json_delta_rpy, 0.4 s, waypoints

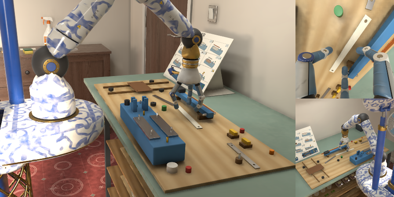R 546 -6 58, -1 0 -100, 100 -7 -1, 68, tips 0 -43 146, 36 20 146, -36 21 146. Base. Camera 18 -1032 470, 32 89 -32, 94 -33 2

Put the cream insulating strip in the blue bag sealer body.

{"arm": {"position": {"x": -0.5, "y": -0.9, "z": -1.1}, "grip": 0.52, "thumb": {"thumb_x": 0.0, "thumb_y": -1.7, "thumb_z": 0.5}, "index": {"index_x": 2.5, "index_y": 2.3, "index_z": 0.3}, "middle": {"middle_x": -3.6, "middle_y": 1.6, "middle_z": 0.3}}, "base": {"forward": 0.0, "left": -0.2, "turn_left": 0.0}}
